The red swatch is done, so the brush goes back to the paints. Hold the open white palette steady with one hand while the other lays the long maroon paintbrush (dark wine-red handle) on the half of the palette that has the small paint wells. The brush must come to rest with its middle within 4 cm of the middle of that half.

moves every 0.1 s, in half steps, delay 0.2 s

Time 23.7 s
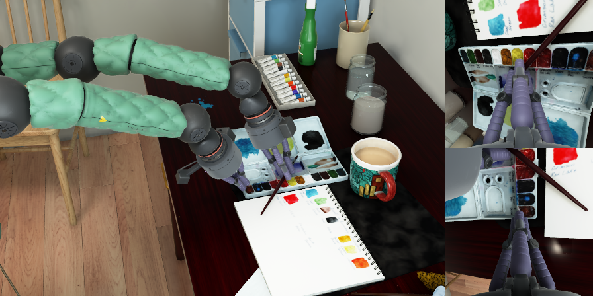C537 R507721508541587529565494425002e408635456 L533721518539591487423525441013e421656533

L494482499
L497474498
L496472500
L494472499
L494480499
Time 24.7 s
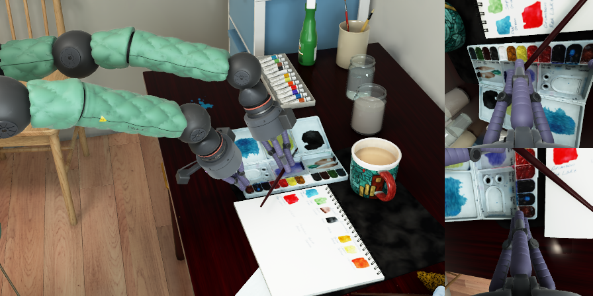C537 R507721508541587529565494425002e408635456 L532716518539591487423525441013e421652533

L500498504499502497500
L506498513499506495500
L513500522498510492500
L517504526496512491500
L518508525495514490500
L514514520496514488500
L509516512496514488500
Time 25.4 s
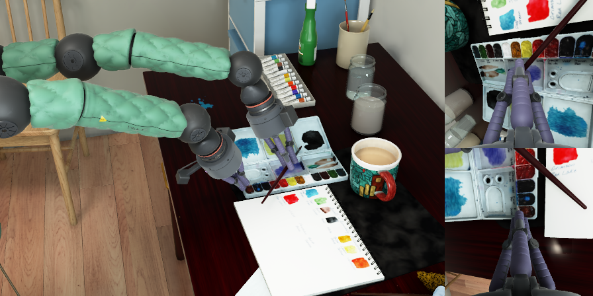C537 R507721508541587529565494425002e408635456 L535717522542589483421527445013e422659535

L501512505496512488500
L498510503496510491500
L495508501497508493510
L496502500498504496509
hold
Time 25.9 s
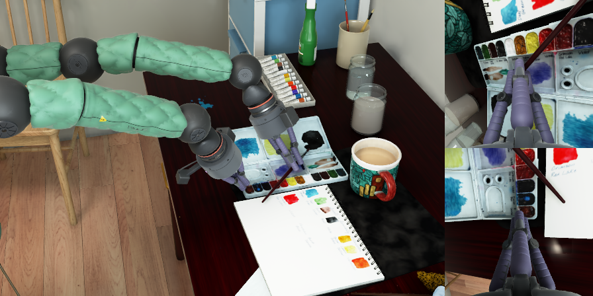C537 R507721508541587529565494425002e408635456 L538720524547585475418532452013e421658539

L495496497
hold
hold
hold
hold
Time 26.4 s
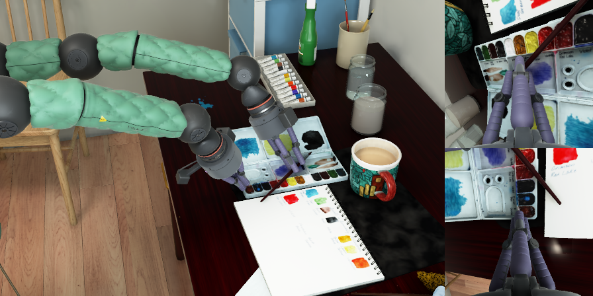C537 R507721508541587529565494425002e408635456 L538720524548584474418532453022e421658540

hold
hold
L489488503
L481474505
L470452515
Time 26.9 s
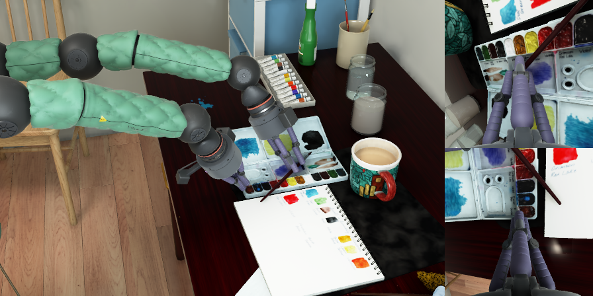C537 R507721508541587529565494425002e408635456 L537720524548584474418532453022e421657540

L460434520500500500540
L448426527500500500540
R497504498499500502528 L443426533500500500540
R497492498 L438430537500500500540
R495476497500500500540 L438436537501502503540
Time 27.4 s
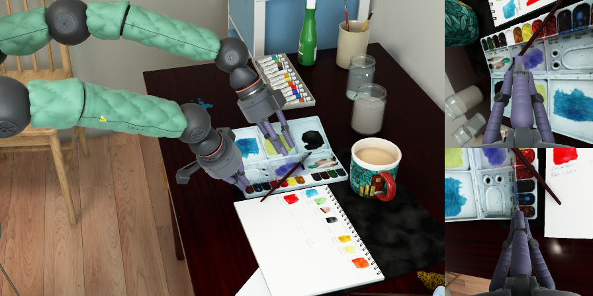C537 R507721508541587529565494425002e408635456 L530710528548584474418533452023e417640546

R492450490500500500540 L442444535501502503540
R485424482500500500540 L446452531499500502540
R478414470500500500540 L460464523500500500523
R471416459500500500540 L472476516
R466428451500500500540
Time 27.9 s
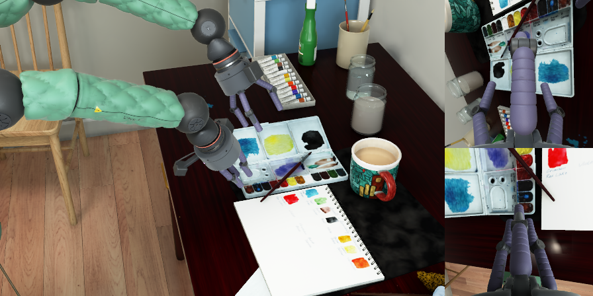C537 R506711506540587529565494425041e405628454 L517697537548584474418532452100e404619556

R466440449500500500539 L492494502
R471458459
R479470469
R487484483
hold
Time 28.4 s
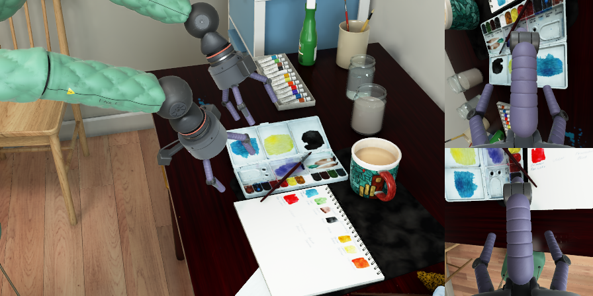C537 R499699496541587529565494425100e399615446 L516696538548584474418532453100e403617556

L498496499
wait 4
R498496496 L499496497
hold
hold
L498496499
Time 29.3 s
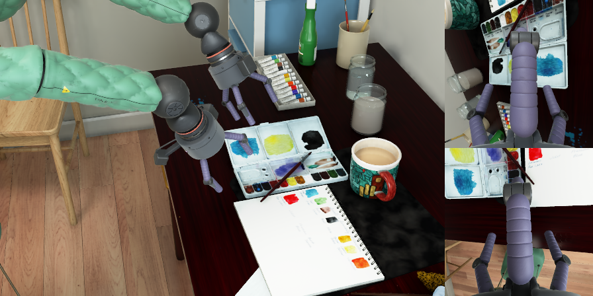C537 R499699495540587528565494425100e398615445 L516696538548584474418532453100e403618556

hold
hold
hold
hold
hold
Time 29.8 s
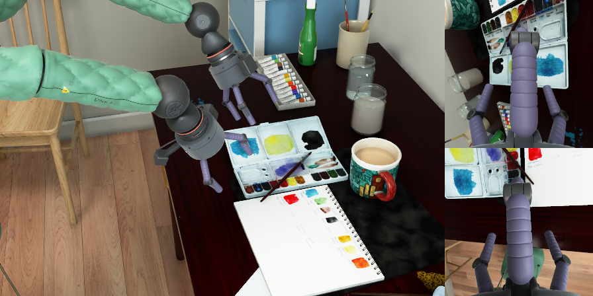C537 R499699495540587529565494425100e398615445 L516696538548584474418532453100e403618556

hold
hold
hold
hold
hold
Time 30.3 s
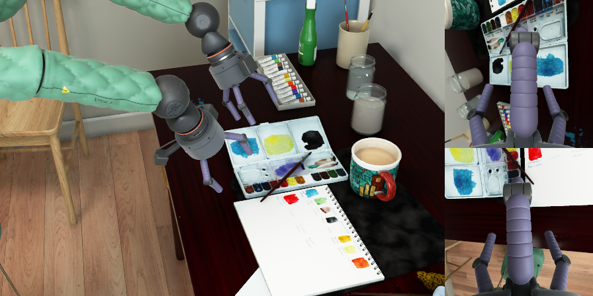C537 R499699495540587529565494425100e398615445 L516696538548584474418532453100e403618556

done
